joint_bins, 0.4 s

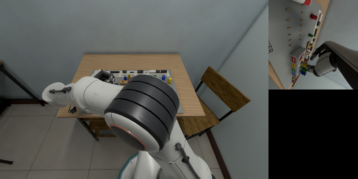R joints -75 27 97 -98 110 9, 396 369 929, 30 -88 -37, 92 37 -13, 6, tips 30 44 177, 30 91 178, 8 51 103, -13 47 96, -28 48 88. Torso joints 374. Camera 14 178 1435, 61 16 -78, 26 -97 0

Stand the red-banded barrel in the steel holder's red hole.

132 105 132 179 69 121 12 128 128 128 128 128 128 128 128 128 128 128 128 128 128 128 128
